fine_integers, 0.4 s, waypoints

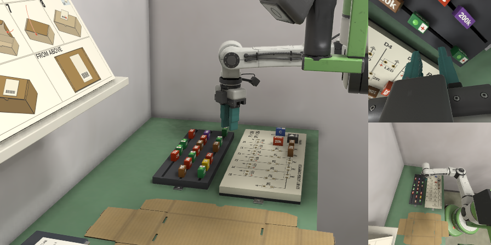R 692 -410 50, 0 0 -100, 77 -64 0, 29. Base. Camera 439 1061 530, 25 -92 -30, -96 -26 0
69200,-40950,4977,-28432,-13336,58,2863,0,0,0

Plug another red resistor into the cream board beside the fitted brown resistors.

79554,-41544,4891,-23397,-20974,59,2863,36,18,5
